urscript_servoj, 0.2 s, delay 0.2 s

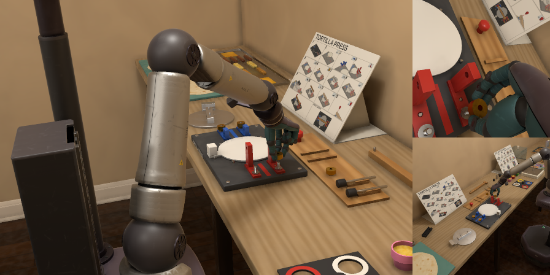R joints -53 26 -13 94 11 24 -6, 464 402 73, -1 0 -100, 75 66 0, 20, tips 15 29 124, 24 64 125, 6 65 125, -10 43 56, -22 42 51. Torso joints 582. Base. Camera -12 -822 682, 20 90 -39, 97 -25 -7
servoj([-0.9278, 0.4477, -0.2205, 1.6448, 0.1940, 0.4175, -0.1112])
rq_move(201)
set_thumb([0.015, 0.029, 0.124])
set_index([0.024, 0.064, 0.125])
set_middle([0.006, 0.065, 0.125])
set_ring([-0.010, 0.043, 0.056])
set_little([-0.022, 0.042, 0.051])
set_torso([0.582])
set_base([0.000, 0.000, 0.0000])

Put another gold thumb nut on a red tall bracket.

servoj([-0.9199, 0.4595, -0.2139, 1.6457, 0.1992, 0.4057, -0.1160])
rq_move(240)
set_thumb([0.014, 0.038, 0.122])
set_index([0.023, 0.061, 0.124])
set_middle([0.006, 0.059, 0.123])
set_ring([-0.010, 0.042, 0.056])
set_little([-0.021, 0.041, 0.052])
set_base([0.000, 0.000, -0.0001])
